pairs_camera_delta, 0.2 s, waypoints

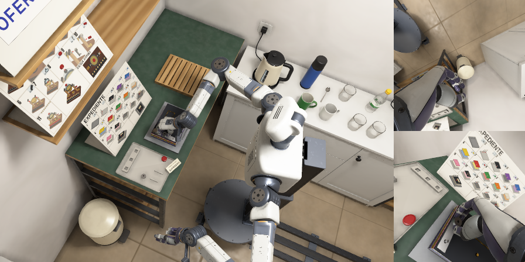R -172 15 1791, -13 44 89, -96 -29 1, 16, tips 15 32 124, 24 63 125, 6 63 125, -10 43 56, -22 42 51. L -172 473 1480, -96 -7 28, -21 -48 -85, 10, tips 15 -34 124, 24 -59 125, 7 -60 125, -10 -40 66, -21 -39 59. Camera 1703, 10 -45 -89

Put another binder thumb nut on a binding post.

R: position x=-1 y=+1 z=+1 rotation rx=-2.5 ry=+13.5 rz=+25.0 grip=-15 thumb thumb_x=+1 thumb_y=+10 thumb_z=-3 index index_x=-1 index_y=-5 index_z=-2 middle middle_x=+0 middle_y=-6 middle_z=-2 ring ring_x=+0 ring_y=+0 ring_z=+0 little little_x=+0 little_y=+0 little_z=+0 | L: position x=+0 y=+0 z=+0 grip=-1 index index_x=+0 index_y=+0 index_z=+0 middle middle_x=+0 middle_y=-1 middle_z=+0 ring ring_x=+0 ring_y=+0 ring_z=+0 little little_x=+0 little_y=+0 little_z=+0
